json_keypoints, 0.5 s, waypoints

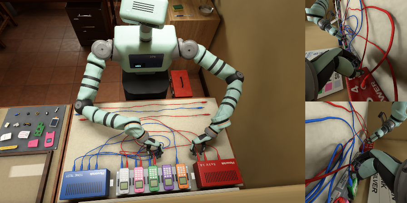R 598 14 50, 68 0 -73, 0 100 0, 16, tips 13 25 104, 20 54 106, 5 54 105. L 599 237 51, 68 -1 -73, 0 100 0, 17, tips 13 -24 105, 20 -54 105, 5 -54 105. Base. Camera 777 -40 892, -51 7 -86, 8 100 4
{"right": {"points": [516.7, 13.9, 138.0, 598.4, -4.2, 50.1, 598.3, 32.1, 50.1], "thumb": [12.7, 25.1, 104.2], "index": [19.8, 53.8, 105.5], "middle": [5.2, 54.1, 105.3]}, "left": {"points": [517.3, 237.3, 138.7, 599.2, 255.2, 50.8, 599.0, 218.1, 50.9], "thumb": [12.8, -24.2, 104.9], "index": [19.8, -54.3, 105.4], "middle": [5.1, -53.6, 104.9]}, "base": [0.0, 0.0, 0.000]}

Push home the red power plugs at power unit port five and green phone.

{"right": {"points": [517.2, 13.7, 135.3, 599.0, 1.3, 47.5, 598.9, 26.1, 47.4], "thumb": [12.7, 30.7, 104.9], "index": [19.8, 47.8, 105.5], "middle": [5.2, 49.2, 105.3]}, "left": {"points": [516.6, 235.0, 133.0, 598.4, 248.5, 45.2, 598.5, 222.7, 45.2], "thumb": [12.8, -30.2, 104.9], "index": [19.8, -49.4, 105.4], "middle": [5.1, -48.4, 105.1]}}
